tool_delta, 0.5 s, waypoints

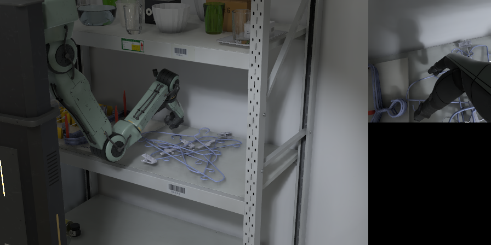R -105 807 2210, -57 77 30, 78 39 50, 108, tips 19 -9 149, 30 116 152, 8 121 150, -13 48 79. Base. Camera 901, 0 35 94, 100 1 0

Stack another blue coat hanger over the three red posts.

R324476411491482445500t500500500i500505498m500501500r500500500 B500500500
